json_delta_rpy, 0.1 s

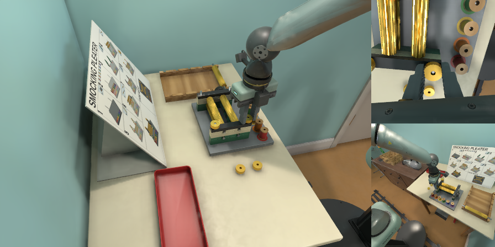R 476 -208 100, 0 0 -100, -98 -18 0, 23. Camera 761 275 612, -15 -69 -71, -98 22 -1

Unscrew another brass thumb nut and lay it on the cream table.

{"arm": {"rotation": {"roll": 0.0, "pitch": 0.0, "yaw": 12.9}, "grip": 0.00}}
